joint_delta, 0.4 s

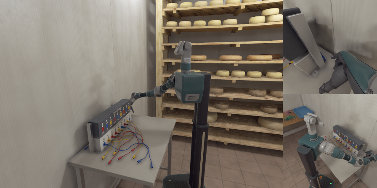R joints 28 51 -12 38 103 -74 -33, 517 -467 54, -10 67 -74, 99 4 -10, 72, tips 15 -12 123, 15 105 124, 6 43 74, -10 40 66, -22 39 59. Torso joints 772. Base. Camera 480 1237 733, -6 -96 -27, -100 7 -2

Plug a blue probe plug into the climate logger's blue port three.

R522478489482484513498499t500500500i500500500m499500500r500500500l500500501
